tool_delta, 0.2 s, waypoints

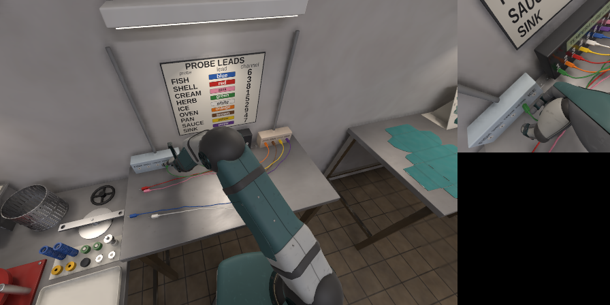R -302 701 555, -87 47 13, 43 60 68, 13, tips 15 27 124, 15 67 126, 7 43 74. Base. Head 0 48. Camera 1661, 0 74 67, 100 0 0

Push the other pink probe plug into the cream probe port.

R495490500502494483501t500500500i500500500m500500500 E500499
